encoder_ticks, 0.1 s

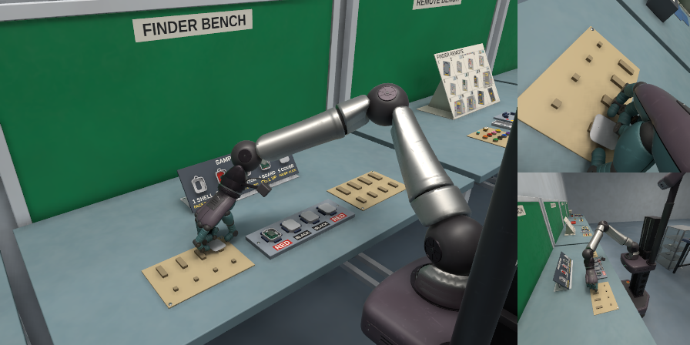R joints 20 57 68 91 -27 43 -49, 491 289 7, 0 -2 -100, -3 100 -2, 28, tips 16 17 107, 16 76 107, 6 43 74, -10 40 66, -21 39 59. Torso joints 523. Base. Camera -222 682 625, 72 -53 -46, -60 -80 -1
2281,2693,2823,3088,1739,2542,1488,28,16,17,107,16,76,107,6,43,74,-10,40,66,-21,39,59,523,0,0,2048

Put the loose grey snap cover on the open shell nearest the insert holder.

2284,2692,2828,3087,1741,2547,1484,28,17,17,106,16,77,107,6,44,74,-10,41,66,-21,39,59,523,0,0,2048
